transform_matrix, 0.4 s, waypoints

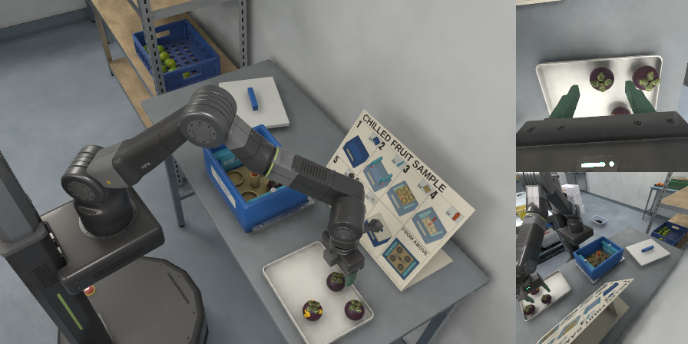R 457 -547 96, 8 -1 -100, -13 -99 0, 70. Base. Camera -70 -905 1130, 40 54 -74, 80 -60 0
matrix: 0.988 -0.131 0.085 0.457 -0.130 -0.991 -0.009 -0.547 0.085 -0.002 -0.996 0.096; gripper: 0.070
base: 0.000 0.000 0.000

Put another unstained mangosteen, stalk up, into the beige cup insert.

matrix: 0.988 -0.131 0.085 0.456 -0.131 -0.991 -0.010 -0.546 0.085 -0.001 -0.996 0.038
